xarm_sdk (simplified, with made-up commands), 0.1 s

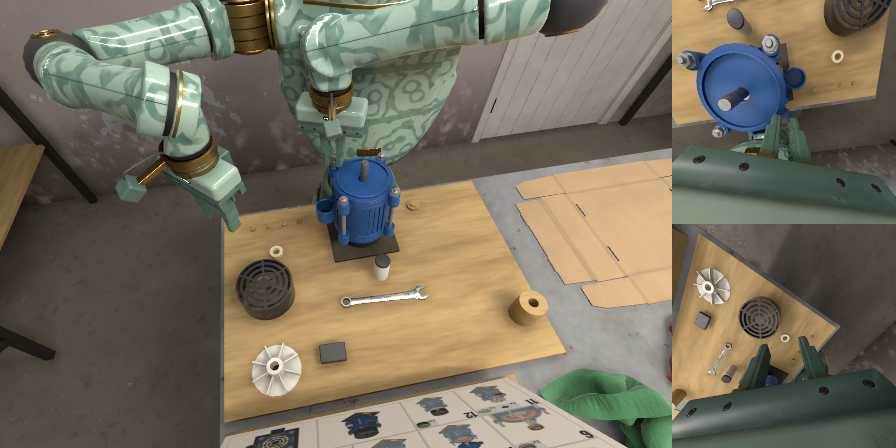R 446 -280 1034, 0 1 -100, -61 -79 0, 40. L 312 -93 1016, 2 0 -100, -27 -96 -1, 12. Base. Camera 800 -112 1483, -59 2 -81, 7 100 -2
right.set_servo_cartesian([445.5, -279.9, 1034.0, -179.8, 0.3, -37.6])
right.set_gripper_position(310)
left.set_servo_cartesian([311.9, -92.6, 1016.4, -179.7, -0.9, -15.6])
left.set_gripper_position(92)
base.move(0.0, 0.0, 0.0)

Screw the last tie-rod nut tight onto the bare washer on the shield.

right.set_servo_cartesian([445.2, -279.8, 1034.1, -179.8, 0.3, -37.6])
left.set_servo_cartesian([310.5, -92.5, 1015.9, -180.0, -0.4, -15.6])
left.set_gripper_position(208)
base.move(-0.1, 0.1, 0.0)
